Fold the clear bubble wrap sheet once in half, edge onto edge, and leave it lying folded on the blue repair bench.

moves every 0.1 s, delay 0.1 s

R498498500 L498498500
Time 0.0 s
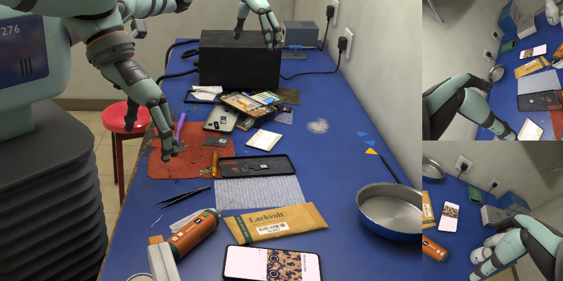C531 R478576379500600500570500428081t513490603i518589604m503590605e406506351 L521569472500600500430500572081t513510603i518411604m503411605e473561545

Lt500501500i500498500
Lt500507497i500492496m500495498
R499499500 Lt500513493i500486493m500489494
Lt499516490i500482488m500483489
Lt499514489i500486489
Lt499509492i500491492m500491493
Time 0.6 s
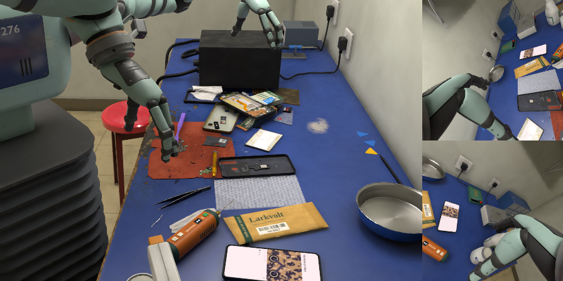C531 R478576379500600500570500428081t513490603i518589604m503590605e406506351 L521569472500600500430500572081t512522597i518399599m503400600e473561545

Li500494493m500494495
Li500497497
Lt501501499
Le504505496
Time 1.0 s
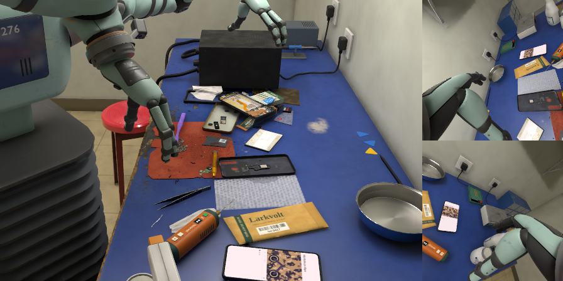C531 R478576379500600500570500428081t513490603i518589604m503590605e406506351 L521569472500600500430500572081t512531590i518389590m503390592e473561545

Le507515494
Le510520490
Le512522487
L500504493500497500500e511515488
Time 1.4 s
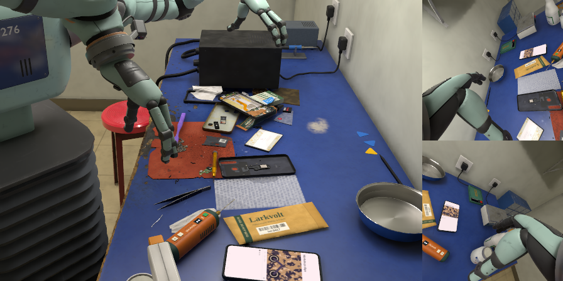C531 R478576379500600500570500428081t513490603i518589604m503590605e406507351 L521570472500600500430500572081t512531589i518390590m503389591e476566542

L500515482500492500500
L501523473500488499500
L502529467500485499500
L503533465500483499500e519490487
